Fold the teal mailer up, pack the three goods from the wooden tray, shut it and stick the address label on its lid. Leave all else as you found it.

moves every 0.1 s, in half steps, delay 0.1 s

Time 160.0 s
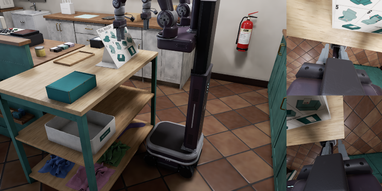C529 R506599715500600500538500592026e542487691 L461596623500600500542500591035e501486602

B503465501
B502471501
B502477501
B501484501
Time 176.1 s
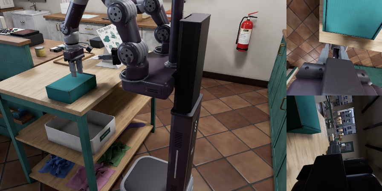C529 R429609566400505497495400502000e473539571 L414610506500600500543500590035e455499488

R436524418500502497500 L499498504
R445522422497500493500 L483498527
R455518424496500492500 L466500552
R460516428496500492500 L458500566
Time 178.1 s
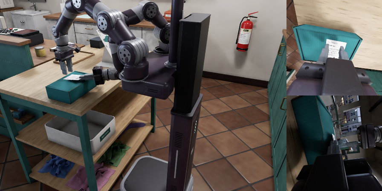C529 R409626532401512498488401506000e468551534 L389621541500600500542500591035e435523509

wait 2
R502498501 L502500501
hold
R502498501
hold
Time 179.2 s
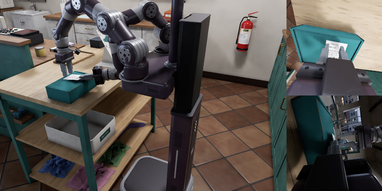C529 R409626532401512498488401506000e468551534 L389626541500600500542500591035e434526510

L504520501
R503496500500500500513 L503516500
R503494500 L503514500
R503492500
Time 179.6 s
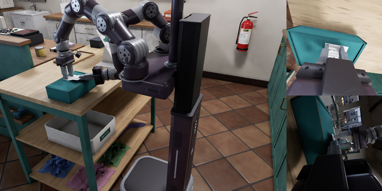C529 R409626532401512498488401506013e468550534 L389629541500600500542500591035e433527511

hold
R502498504500496500500
R525496517500484500500
R549490532500474500510
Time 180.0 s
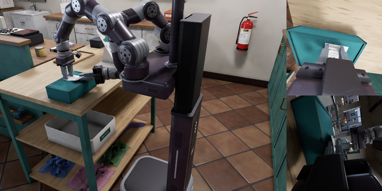C529 R410625533401512495488401505013e468549537 L389629541499600501542500591035e433527511

R564478552500478500500
R564468569500490500512 L503510500
R557464582499496502500 L506498499
R550464589499496502508 L513484495
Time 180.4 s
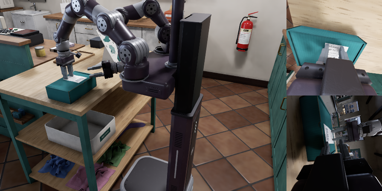C529 R423620545402513484486401504034e469544557 L389629541499600500542500591035e433527511

R540468597500494503500 L539480483
R534470600500492503509 L558486473
R533472602500492500500 L548502477
R531474595500494500500 L522514489
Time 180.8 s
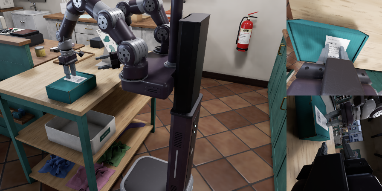C529 R430615563403512480487401504051e476540579 L396627538500600500542500591035e437521509

R518484562502496501500 L505520496
L500522497
L500514497
R500500497 L501512496
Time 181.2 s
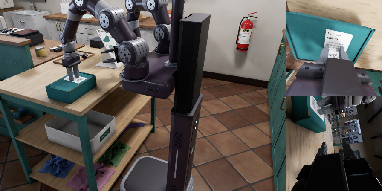C529 R434611576403512477487401503051e486536593 L399629537500600500542500591035e437522509

L503498495
L510484493
L535480481
L560486471
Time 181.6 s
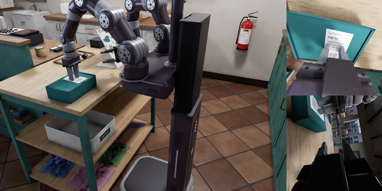C529 R433612576403512477487401503051e486536593 L400628536500600500542500591035e440518508

L548502477
L521514488
L502522497
L498522499
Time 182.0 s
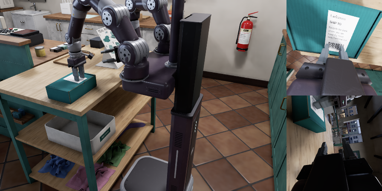C529 R434611576403512477487401503051e486536593 L408628532500600500542500591035e442516507

L501512498
hold
hold
hold
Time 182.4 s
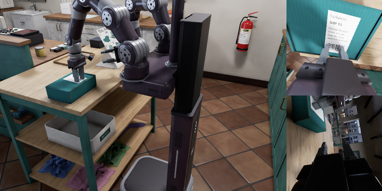C529 R434611576403512477487401503051e486536594 L408629533499600500542500591035e441517507

hold
hold
R497500498
hold
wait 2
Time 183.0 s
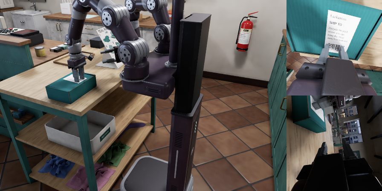C529 R434611576403512477487401503051e485536593 L408629533499600501542500591035e441517507

L498474489
L492438477500500497507
L477424452
L469434426500500500507
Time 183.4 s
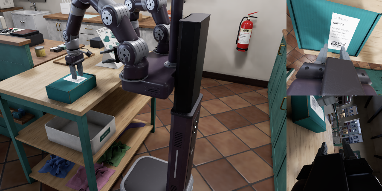C529 R433612576403512477487401503051e485536593 L406622530500600500542500591042e443513504

L462440415
L460444411498500499506
L459444412
L459444412497500500505
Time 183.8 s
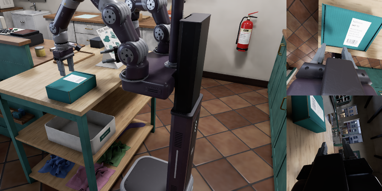C529 R433611576403512477487401503051e486536593 L398609512500600501542499591055e445506492

L459444412
L463446417
L476466447500500500500
L492486480
